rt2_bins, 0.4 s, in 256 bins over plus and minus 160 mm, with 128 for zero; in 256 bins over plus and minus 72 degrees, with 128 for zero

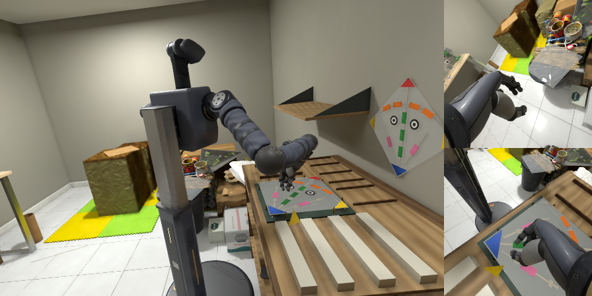R 190 -418 962, -47 -11 -88, 35 89 -30, 6, tips 15 31 124, 15 62 125, 6 44 74, -10 40 66, -21 39 60. L 400 439 1064, 0 0 -100, 0 -100 0, 33, tips 15 -23 125, 24 -71 126, 6 -71 125, -10 -40 66, -21 -39 59. Base. Camera -640 -823 1427, 71 65 -27, 65 -76 -11

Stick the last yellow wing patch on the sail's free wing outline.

0 113 103 139 118 131 114 237 128 128 128 128 128 128 128 128 128 128 128 128 128 128 128 128 128 128 128 128 128 168 128 128 128 128 128 128 128 128 128 128 128 128 128 128 128 128 128 128
